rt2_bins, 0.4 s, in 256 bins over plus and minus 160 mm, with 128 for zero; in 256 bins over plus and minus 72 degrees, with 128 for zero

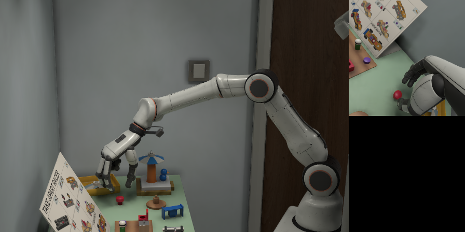R 733 181 837, -1 0 -100, 63 78 0, 44, tips 21 34 177, 34 99 178, 9 99 177, -14 57 94, -30 56 85. Camera -198 1708 1581, 41 -87 -26, -90 -43 1

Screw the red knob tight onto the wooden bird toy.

0 129 129 122 128 128 128 173 128 128 128 128 128 128 128 128 128 128 128 128 128 128 128
